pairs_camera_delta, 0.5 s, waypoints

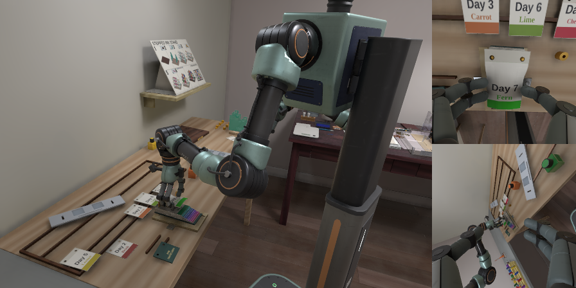R 168 -80 1157, -83 55 -12, 45 78 42, 67, tips 0 -43 142, 12 41 143, -12 41 143. L -145 197 955, 0 93 36, 36 -34 87, 49, tips 0 34 132, 12 -31 130, -12 -31 130. Base. Camera 615, 5 -92 -39

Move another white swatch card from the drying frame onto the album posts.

R: position x=+0 y=+0 z=+0 grip=-1 thumb thumb_x=+0 thumb_y=+0 thumb_z=+0 index index_x=+0 index_y=+0 index_z=-1 middle middle_x=+0 middle_y=+0 middle_z=+0 | L: position x=-1 y=+2 z=+1 rotation rx=-0.1 ry=+0.2 rz=-0.5 grip=-3 thumb thumb_x=+0 thumb_y=-1 thumb_z=+0 index index_x=+0 index_y=+1 index_z=+0 middle middle_x=+0 middle_y=+2 middle_z=-1 | base forward=+0 left=+0 turn_left=+0.0
